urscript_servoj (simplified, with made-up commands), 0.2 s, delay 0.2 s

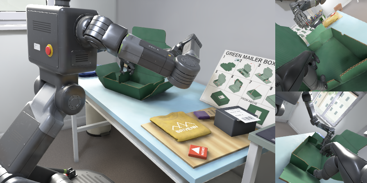R joints 54 53 -45 95 119 -74 -64, 443 -179 931, -1 35 -94, -4 93 35, 60, tips 15 10 124, 21 84 125, 4 84 125, -12 85 122, -28 87 109. L joints 47 30 -41 88 82 -77 -51, 482 87 825, 2 -12 -99, -5 99 -12, 27, tips 16 -18 106, 16 -76 107, 6 -44 74, -10 -41 66, -21 -39 60. Torso joints 262. Base. Camera -557 -943 1253, 70 63 -34, 68 -73 4
right: servoj([0.9496, 0.9254, -0.7870, 1.6505, 2.0741, -1.2975, -1.1133])
right: rq_move(96)
right: set_thumb([0.015, 0.010, 0.124])
right: set_index([0.021, 0.084, 0.125])
right: set_middle([0.004, 0.084, 0.125])
right: set_ring([-0.012, 0.085, 0.122])
right: set_little([-0.028, 0.087, 0.109])
left: servoj([0.8248, 0.5192, -0.7195, 1.5431, 1.4373, -1.3369, -0.8977])
left: rq_move(183)
left: set_thumb([0.016, -0.018, 0.106])
left: set_index([0.016, -0.076, 0.107])
left: set_middle([0.006, -0.044, 0.074])
left: set_ring([-0.010, -0.041, 0.066])
left: set_little([-0.021, -0.039, 0.060])
set_torso([0.262])
set_base([0.000, 0.000, 0.0000])

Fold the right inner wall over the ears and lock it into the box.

right: servoj([0.8479, 1.0018, -0.6659, 1.3970, 2.2799, -1.4857, -1.4051])
right: rq_move(95)
right: set_thumb([0.015, 0.009, 0.124])
right: set_middle([0.004, 0.085, 0.125])
left: servoj([0.8110, 0.5113, -0.7160, 1.5077, 1.4525, -1.3255, -0.9438])
left: set_thumb([0.011, -0.018, 0.107])
left: set_index([0.016, -0.076, 0.108])
left: set_ring([-0.010, -0.041, 0.067])
